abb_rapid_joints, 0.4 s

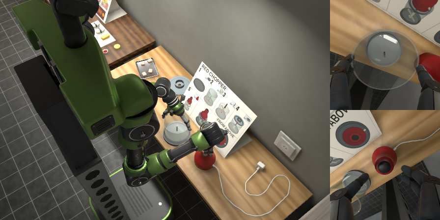R joints 16 -13 128 39 -101 117, 385 -237 967, 0 0 -100, -50 -87 0, 71, tips 0 -45 146, 12 44 147, -12 44 147. L joints -35 -9 119 23 -75 147, 363 -31 934, 1 -3 -100, 35 -94 3, 126, tips 0 78 143, 12 -74 146, -12 -73 146. Torso joints 709. Base. Camera -108 -711 2217, 30 49 -82, 83 -56 -4
T_ROB_R: MoveAbsJ [15.9,-12.7,128.4,39.4,-101.0,117.1], vmax, fine, tool0;
T_ROB_R: g_MoveTo 71.3;
T_ROB_R: Set_thumb [0.0,-44.9,145.7];
T_ROB_R: Set_index [11.5,43.5,146.6];
T_ROB_R: Set_middle [-11.5,43.5,146.6];
T_ROB_L: MoveAbsJ [-35.3,-9.4,119.2,22.7,-74.5,146.6], vmax, fine, tool0;
T_ROB_L: g_MoveTo 126.1;
T_ROB_L: Set_thumb [0.0,77.9,143.1];
T_ROB_L: Set_index [11.5,-74.1,146.1];
T_ROB_L: Set_middle [-11.5,-73.3,146.5];
Set_torso [709.3];
Set_base [0.0,0.0,0.0];

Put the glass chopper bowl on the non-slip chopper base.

T_ROB_R: g_MoveTo 71.8;
T_ROB_R: Set_thumb [0.0,-45.2,145.7];
T_ROB_R: Set_index [11.5,43.9,146.2];
T_ROB_R: Set_middle [-11.5,43.9,146.2];
T_ROB_L: MoveAbsJ [-35.0,-10.9,116.2,23.7,-69.6,144.1], vmax, fine, tool0;
T_ROB_L: g_MoveTo 119.6;
T_ROB_L: Set_thumb [0.0,38.9,150.9];
T_ROB_L: Set_index [11.5,-42.1,152.8];
T_ROB_L: Set_middle [-11.5,-41.4,153.1];
Set_base [0.1,-0.1,0.0];
